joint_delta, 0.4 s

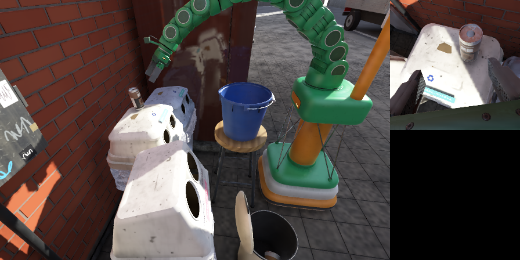R joints -12 17 2 15 23 11 144, 921 218 969, 53 33 -78, 49 -87 -4, 94. Camera 558 1075 1305, 14 -79 -59, -99 -15 -3

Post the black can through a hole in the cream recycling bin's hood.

R516518499474492514532500
